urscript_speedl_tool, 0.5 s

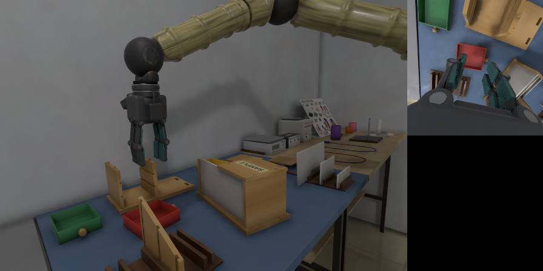R -141 130 531, -5 100 5, 77 1 64, 45. Base. Camera 306, -1 16 99, 100 5 0

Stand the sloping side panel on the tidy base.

speedl(in_tool([-0.222, -0.091, 0.004, 0.00, 0.01, -0.06]), a=5)
rq_move(151)
set_base([0.000, 0.000, 0.000])
